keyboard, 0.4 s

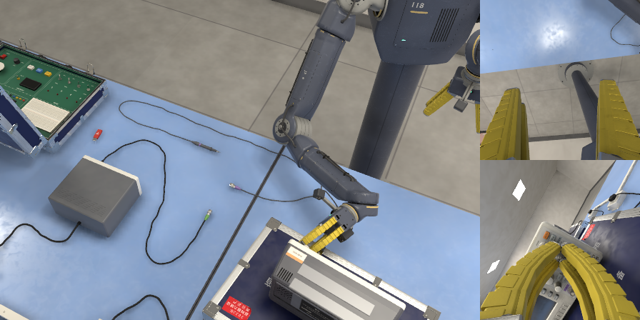R 179 1144 611, -74 -10 -66, -32 92 22, 0. L 581 975 908, 0 100 0, -89 0 45, 110. Camera 1388, 1 79 62, 100 -1 0

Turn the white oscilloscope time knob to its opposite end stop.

R> a2 f4 s1 k6 l10
